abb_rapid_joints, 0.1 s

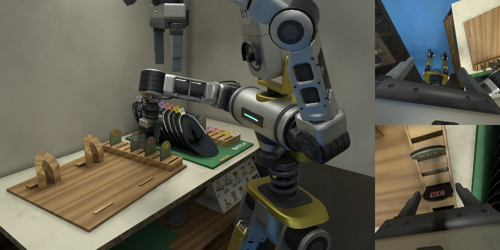R joints 104 2 109 110 88 63 -58, 285 -528 98, 6 -8 -99, -80 -60 0, 86. L joints 156 6 -130 55 157 -111 37, 395 84 532, 0 0 -100, 0 -100 0, 110. Torso joints 457. Base. Camera 618 788 628, -34 -89 -31, -93 36 1
T_ROB_R: MoveAbsJ [104.4,2.5,109.4,110.3,88.2,63.4,-57.7], vmax, fine, tool0;
T_ROB_R: g_MoveTo 86.1;
T_ROB_L: MoveAbsJ [156.1,5.8,-130.2,55.0,156.8,-111.4,37.4], vmax, fine, tool0;
T_ROB_L: g_MoveTo 110.0;
Set_torso [457.4];
Set_base [0.0,0.0,0.0];

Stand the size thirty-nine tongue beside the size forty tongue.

T_ROB_R: MoveAbsJ [104.3,2.6,109.6,110.5,88.4,63.2,-58.0], vmax, fine, tool0;
